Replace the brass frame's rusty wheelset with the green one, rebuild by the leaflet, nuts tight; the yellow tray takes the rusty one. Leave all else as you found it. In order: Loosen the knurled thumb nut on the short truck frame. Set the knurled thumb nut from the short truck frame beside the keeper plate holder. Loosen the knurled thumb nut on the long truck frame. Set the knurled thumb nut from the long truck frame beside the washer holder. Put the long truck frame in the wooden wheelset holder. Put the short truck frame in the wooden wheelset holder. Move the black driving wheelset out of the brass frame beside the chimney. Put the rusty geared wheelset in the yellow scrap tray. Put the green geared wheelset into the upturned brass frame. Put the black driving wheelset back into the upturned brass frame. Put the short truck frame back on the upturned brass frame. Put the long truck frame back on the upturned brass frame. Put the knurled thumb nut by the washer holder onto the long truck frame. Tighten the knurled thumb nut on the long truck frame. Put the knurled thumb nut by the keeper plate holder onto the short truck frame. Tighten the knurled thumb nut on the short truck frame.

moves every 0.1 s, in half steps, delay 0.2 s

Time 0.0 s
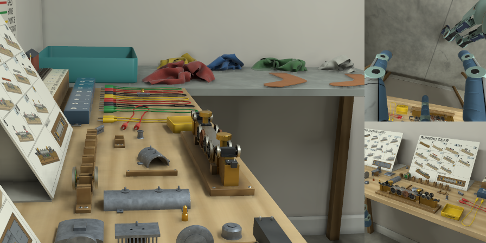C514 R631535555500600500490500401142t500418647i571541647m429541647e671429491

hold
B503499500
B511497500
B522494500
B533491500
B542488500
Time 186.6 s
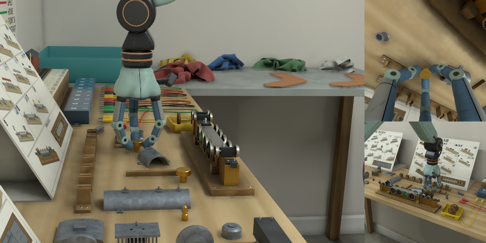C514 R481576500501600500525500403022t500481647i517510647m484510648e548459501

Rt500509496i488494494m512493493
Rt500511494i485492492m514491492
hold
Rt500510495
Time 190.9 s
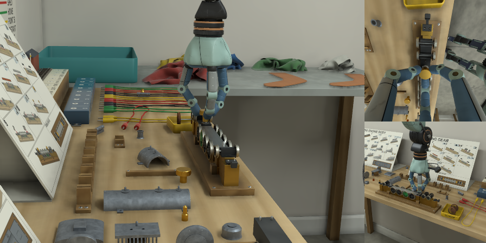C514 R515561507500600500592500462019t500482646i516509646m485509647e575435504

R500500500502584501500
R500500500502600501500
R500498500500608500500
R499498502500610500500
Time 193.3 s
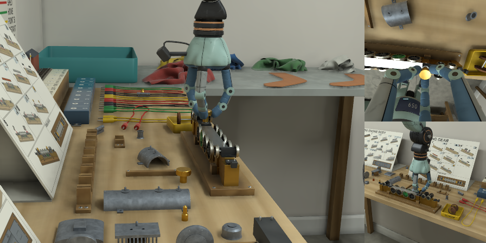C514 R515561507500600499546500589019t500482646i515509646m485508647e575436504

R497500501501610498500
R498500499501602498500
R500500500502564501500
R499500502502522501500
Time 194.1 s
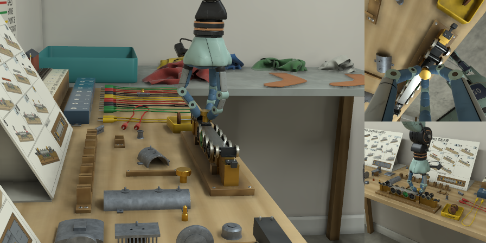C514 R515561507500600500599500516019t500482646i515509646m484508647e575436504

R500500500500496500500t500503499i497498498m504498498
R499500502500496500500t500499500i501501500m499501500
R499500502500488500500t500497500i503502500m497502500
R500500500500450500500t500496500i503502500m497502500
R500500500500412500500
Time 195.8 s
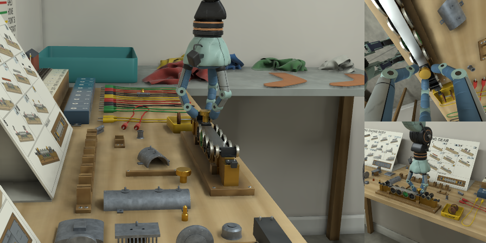C514 R515561507501600501419500559030t500477646i520511646m480511647e575436504

R500500500500392500500
R500500500500390500500
R500500500500392500500
R500500500501392498500
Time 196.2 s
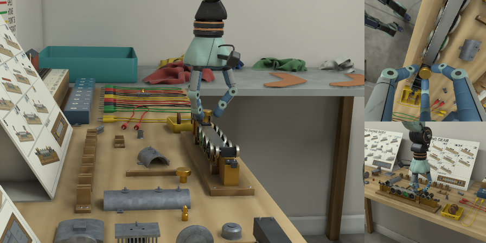C514 R515561507500600501402500479030t500477646i520511646m480511647e575435504

R500500500501392498500
R500500500500390500500
R500500500500388500500
R500500500500390500500
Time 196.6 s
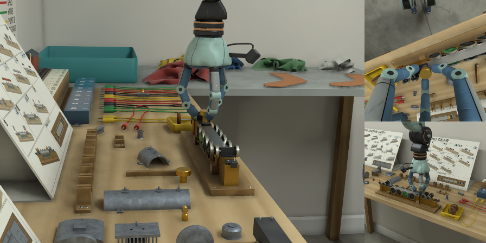C514 R515561507500600501449501414030t500477646i520511646m480511647e575435504

R500500500500390500500
R500500500500392500500
R500500500500392500500
R500500500500390500500
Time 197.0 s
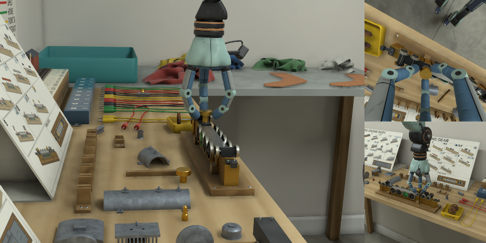C514 R515561507500600500530500404030t500477646i520511646m480511647e576435504

R500500500500390500500
R500500500500396500500
R500500500500438500500
R500500500500476500500
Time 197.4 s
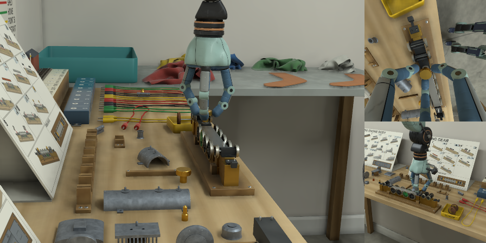C514 R515561507500600500590500457030t500477646i520511646m480511647e575435504

hold
hold
R500500500500502500500t500504500i496498500m505497499
R500500500500504500500
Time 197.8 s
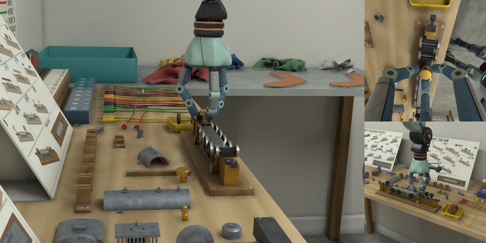C514 R515561507500600500597500475030t500477646i520511646m480511647e575435504

R500500500500504500500t500504500i496498500
R500500500500512500500t500504500i496498500m501500500
R500500500500550500500t500504500i500500499
R500500500501588498500t500501499i497498498m503498498
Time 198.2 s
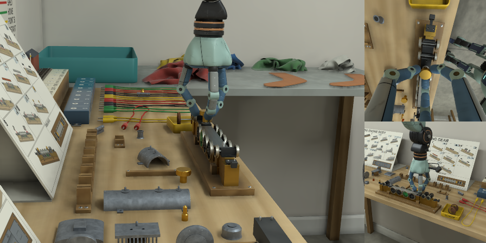C514 R515561507500600500596500472023t500481646i517510647m483510647e575435504

R500500500501606498500t500505498i491496496m509494496
R500500500500610500500t500509495i486493493m513491493
R500500500500610500500t500510495i485493493m513491493
R500500500500608500500
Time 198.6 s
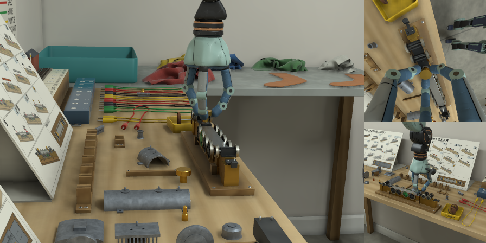C514 R515561507500600500559500419020t500482646i516509646m484510646e575436504

R500500500500610500500
R500498500500610500500
R500498500500610500500i487494494
R500500500500608500500
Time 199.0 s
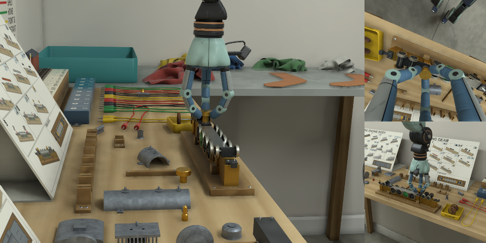C514 R515561507500600500480500402019t500483646i516508646m485509646e575436504

R500500500500608500500
R500500500500612500500
R500500500500610500500
R500500500500612500500
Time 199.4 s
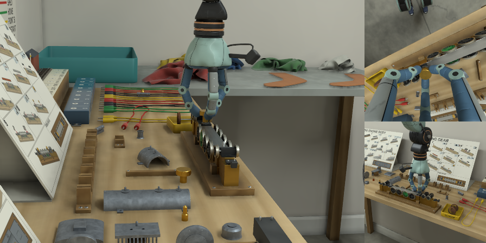C514 R515561507500600500414500449019t500483646i516508646m485509646e575436504

R500500500500612500500
R499500502500608500500
R499500502500610500500
R500500500500610500500
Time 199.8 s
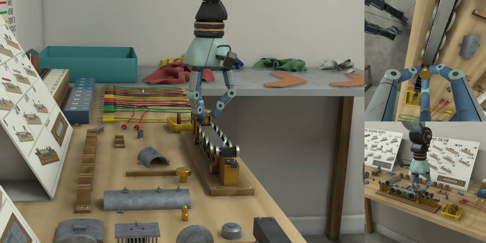C514 R515561507500600500405500530019t500483646i516508646m485509646e575436504

R500500500500610500500i486495494
R500500500500608500500
R500500500500608500500
R500500500500610500500
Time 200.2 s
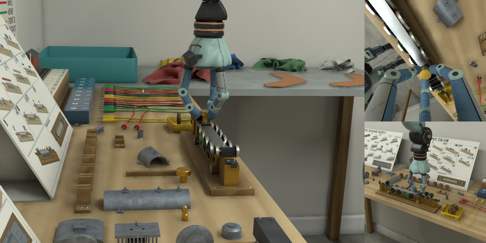C514 R515561507500600500458500591019t500482646i516508646m485509646e575436504

R500500500500612500500
R500500500500612500500
R500500500500612500500
R500500500500612500500
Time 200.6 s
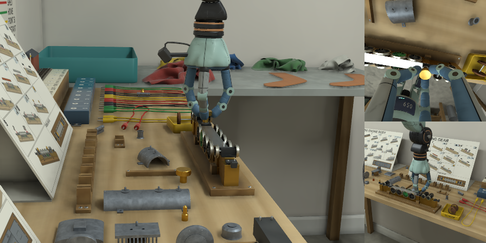C514 R515561507500600500538500592019t500482646i515509646m484509646e575436504

R500500500500608500500
R500500500500604500500
R500500500500564500500
hold
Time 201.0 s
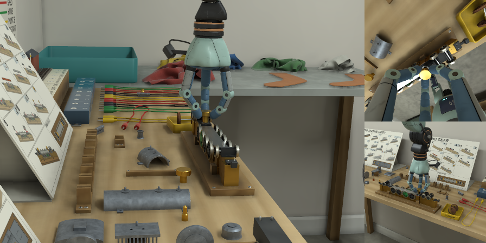C514 R515561507500600500594500534019t500482646i515509646m484509646e575436504

hold
R500500500500500500500
Rt500507497i490496496m509494496
Rt500502499i496499499m503498499
R500500500500498500500t500499500i501501500m499501500
R500500500500496500500t500497500i503502500m497502500
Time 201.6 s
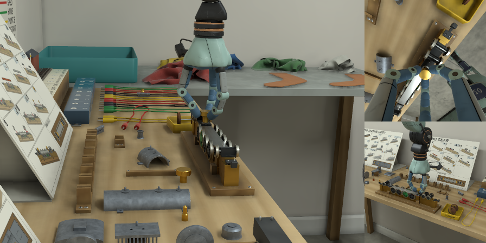C514 R515561507500600500599500516020t500482646i516509646m484509646e575436504

R500500500500488500500t500497500
R500500500500450500500
R500500500500412500500i502501500m499501500
R500500500500394500500t500499500m499501500
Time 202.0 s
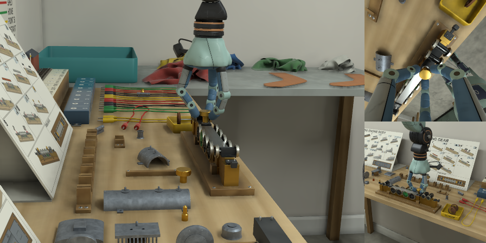C514 R515561507500600500595500532026t500479646i518510646m481510646e575436504

R500500500500390500500t500498500m499501500
R500500500500390500500i501501500
R500500500500388500500
R500500500500390500500
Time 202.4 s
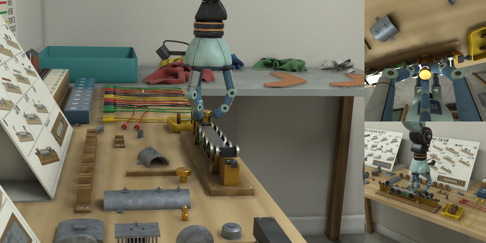C514 R515561507500600500541500591029t500477646i520511646m480511646e575436504

R500500500500390500500m499500500
R500500500500390500500
R500500500500390500500
R500500500498392499500
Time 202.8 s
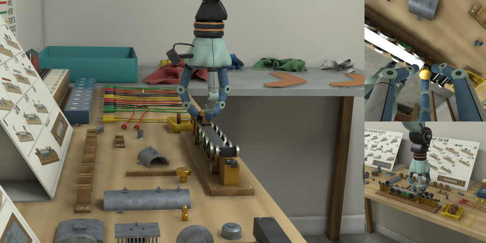C514 R515561507500600500459500591030t500477646i520512646m480511646e575436504

R500500500498390499500
R499500502500392500500
R500500500500390500500
R500500500500392500500
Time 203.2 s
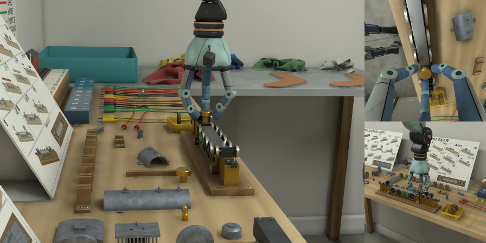C514 R515561507500600500405500531030t500477646i520512646m479511646e575436504

R500500500500390500500
R500500500500390500500
R500500500500390500500
R500500500500390500500
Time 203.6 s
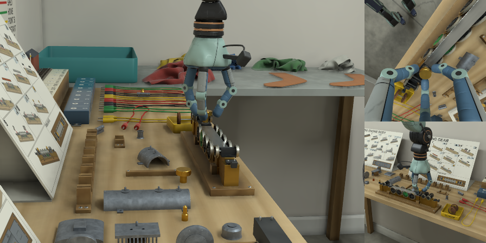C514 R515561507500600500413500451030t500477646i520512646m479511646e575436504

R500500500500388500500
R500500500500392500500
R500500500500390500500
R500500500500390500500
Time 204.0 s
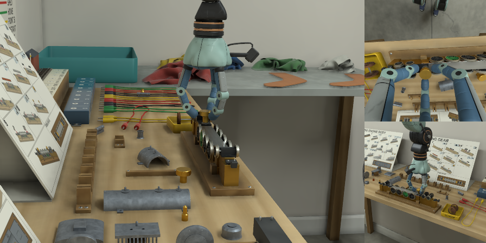C514 R515561507500600500478500403030t500477646i520512646m479511646e575436504

R500500500500390500500
R500500500500392500500
R500500500500390500500
R500500500500388500500
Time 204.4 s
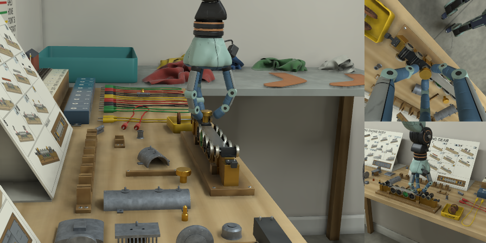C514 R515561507500600500556500417030t500477646i520512646m479511646e575436504

R500500500500396500500
R500500500500434500500
hold
hold
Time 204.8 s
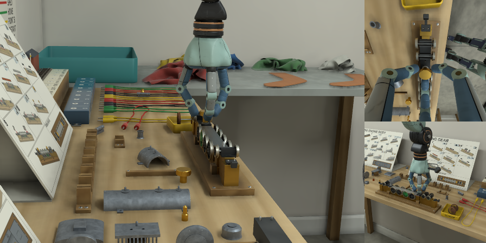C514 R515561507501600500596499473030t500477646i520512646m479511646e575436504

hold
Rt500504500i496498500m504498500
R500500500500502500500
R500500500500504500500i496498500m504498500
R500500500500512500500t500504500i496498500m504498500
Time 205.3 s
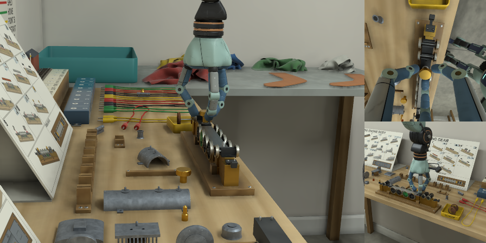C514 R515561507501600500596500473025t500479646i518511646m482510646e575436504

R500500500500550500500i496497500m504498500
R500500500500590500500t500501501i501500500m500501500
R500500500502608501500t500503498i495497497m505496497
R500502500502610501500t500507496i489495494m510493494
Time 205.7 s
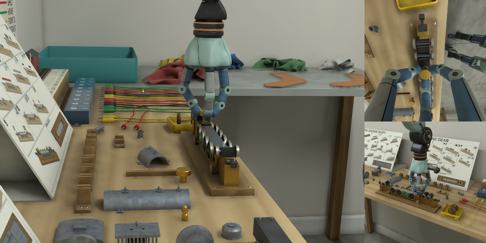C514 R515561507501600500581500441021t500481647i517509647m484510647e575436504

R500502500500610500500t500510495i485493492m514490492
R500500500500608500500m513490493
R500500500500608500500i486494493m512491493
R500500500500612500500
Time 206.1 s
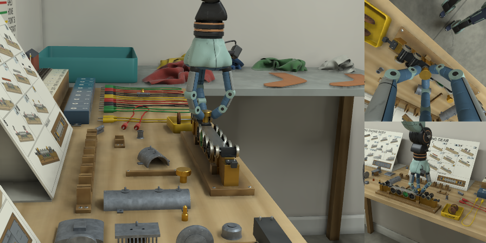C514 R515561507501600501511501401019t500482646i516508646m485510646e575436504

R499500502500612500500i486495494
R499500502500612500500
R500500500500610500500
R500500500500608500500
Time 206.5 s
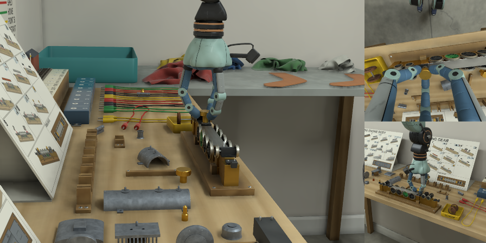C514 R515561507501600500433501425019t500482646i515508646m485509646e575436504

R499500502500608500500
R499500502500610500500
R499500502500612500500
R499500502500610500500
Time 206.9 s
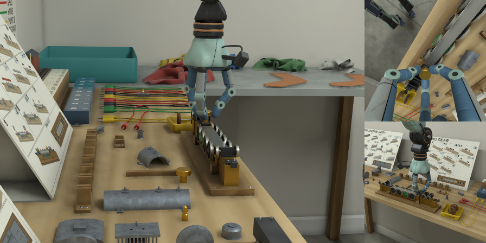C514 R515561507501600500400501498019t500482646i515508646m485509646e575436504

R500500500500610500500
R500500500500612500500
R500500500500610500500
R502500501500608500500
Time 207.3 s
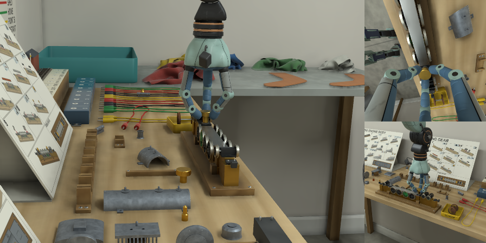C514 R515561507501600500432501573019t500482646i515508646m484509646e575436504

R502500501500612500500
R500500500501612498500
R500500500501610498500
R500500500500610500500m512491494
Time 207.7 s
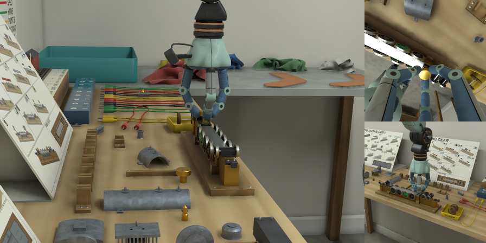C514 R515561507501600500508500600019t500482646i515508646m484509646e575436504

R502500501500610500500
R500500500500610500500
R500500500500610500500
R500500500500602500500
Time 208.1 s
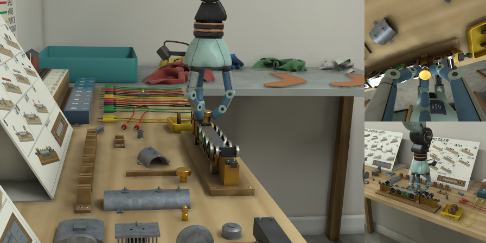C514 R515561507500600499579500562019t500482646i515509646m484509646e575436504

R501500498500562500500
R501500498500522500500
hold
hold
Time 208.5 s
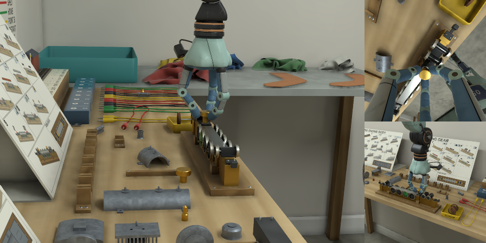C514 R515561507500600499599500517019t500482646i515509646m484508646e575436504

R500500500500498500500t500507497i490496496m510494495
R500500500500496500500t500502499i497499499m503498499
R500500500500496500500t500499500i501500500m499501500
R500500500500488500500t500497500i503502500m497502500
